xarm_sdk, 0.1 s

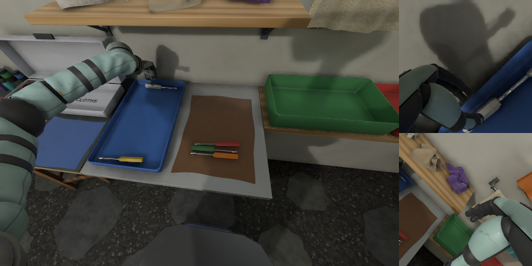R 330 -95 545, 0 0 -100, 100 0 0, 81, tips 13 -10 103, 18 89 104, 3 90 105. L 726 312 58, 14 0 -99, -99 -2 -14, 30, tips 12 -18 105, 18 -60 105, 3 -60 105. Base. Head 9 41. Camera 213 13 454, 54 11 -83, 14 -99 -4
right.set_servo_cartesian([329.6, -94.5, 544.6, -179.8, 0.0, 90.0])
right.set_gripper_position(850)
right.move_thumb(12.6, -10.3, 103.3)
right.move_index(17.8, 89.0, 104.3)
right.move_middle(3.4, 89.6, 105.3)
left.set_servo_cartesian([726.2, 311.7, 58.0, -172.0, 0.0, -89.1])
left.set_gripper_position(317)
left.move_thumb(12.3, -17.7, 104.7)
left.move_index(17.9, -60.3, 105.2)
left.move_middle(3.4, -60.4, 105.4)
base.move(0.0, 0.0, 0.0)
head.move(8.5, 41.2)

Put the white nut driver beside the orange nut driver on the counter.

right.set_servo_cartesian([329.6, -94.6, 544.6, -179.8, 0.0, 90.0])
left.set_servo_cartesian([726.5, 311.2, 56.0, -172.0, 0.0, -89.1])
left.set_gripper_position(320)
left.move_thumb(12.5, -17.7, 104.7)
left.move_index(17.8, -60.2, 105.2)
left.move_middle(3.5, -59.6, 105.4)
base.move(0.0, -0.2, 0.0)
head.move(8.4, 41.2)
